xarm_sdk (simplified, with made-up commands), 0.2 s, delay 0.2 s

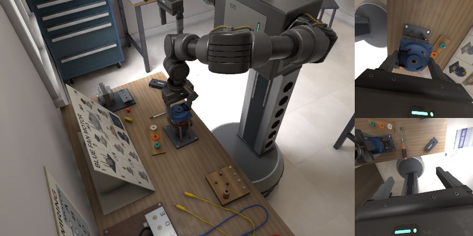R 356 -150 375, 0 0 -100, 0 -100 0, 110. L 457 46 143, 0 0 -100, 100 -8 0, 76. Base. Camera 819 681 895, -33 -59 -74, -85 53 -5
right.set_servo_cartesian([356.1, -149.6, 375.3, -179.9, 0.0, 0.0])
right.set_gripper_position(850)
left.set_servo_cartesian([457.1, 46.0, 143.1, -179.8, -0.1, 85.2])
left.set_gripper_position(591)
base.move(0.0, 0.0, 0.0)

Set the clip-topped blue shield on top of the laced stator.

right.set_servo_cartesian([356.0, -149.4, 375.3, -180.0, 0.0, 0.0])
left.set_servo_cartesian([457.5, 46.0, 133.1, -179.8, -0.1, 85.2])
left.set_gripper_position(561)
